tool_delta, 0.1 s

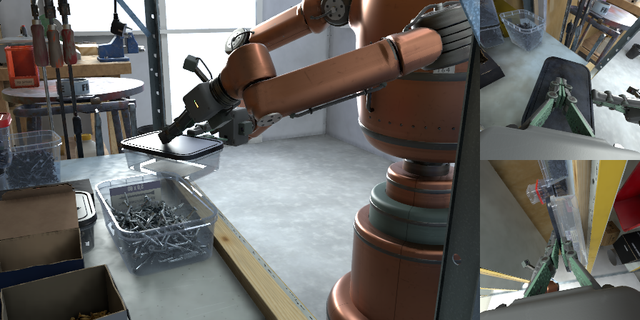R -106 265 1045, -57 -4 -82, -2 100 -3, 8. L -159 240 957, -68 57 47, 57 0 82, 0. Camera 344, 0 30 95, 100 1 0

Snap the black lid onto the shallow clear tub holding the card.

R501499499499500500492 L494502465500501500540
